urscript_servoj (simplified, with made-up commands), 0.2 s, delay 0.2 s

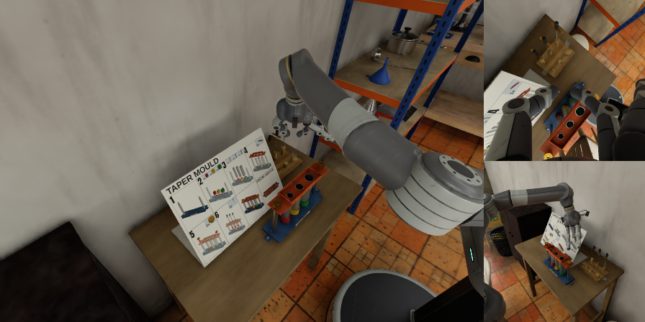R joints -40 74 -92 89 34 91 90, 660 -157 283, 2 -35 -94, -96 -26 8, 21, tips 0 -23 176, 30 124 157, 0 21 178, -30 124 157. Torso joints 818. Base. Camera 529 552 822, 30 -65 -69, -91 -41 -1
servoj([-0.7029, 1.2831, -1.6064, 1.5449, 0.5878, 1.5927, 1.5643])
rq_move(221)
set_thumb([0.000, -0.023, 0.176])
set_index([0.030, 0.124, 0.157])
set_middle([0.000, 0.021, 0.178])
set_ring([-0.030, 0.124, 0.157])
set_torso([0.818])
set_base([0.000, 0.000, 0.0000])

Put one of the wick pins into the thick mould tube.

servoj([-0.5516, 1.3645, -1.5855, 1.4122, 0.7479, 1.4085, 1.5575])
rq_move(219)
set_thumb([0.000, -0.024, 0.176])
set_index([0.030, 0.125, 0.157])
set_ring([-0.030, 0.125, 0.157])
set_base([0.000, 0.000, -0.0002])
